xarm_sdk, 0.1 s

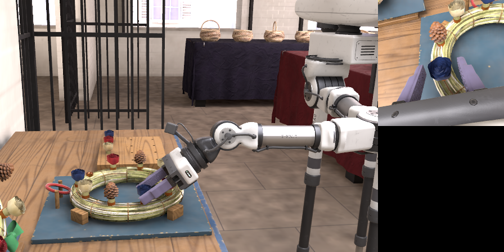R 894 217 78, 81 -15 -57, -19 -98 0, 54. Base. Camera 1174 1117 482, -38 -89 -26, -92 39 2
arm.set_servo_cartesian([893.8, 216.7, 78.2, -179.9, -55.4, -10.8])
arm.set_gripper_position(414)
base.move(0.0, 0.0, 0.0)

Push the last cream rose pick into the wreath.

arm.set_servo_cartesian([892.8, 216.8, 83.2, -179.9, -55.3, -10.8])
base.move(0.1, -0.1, 0.0)
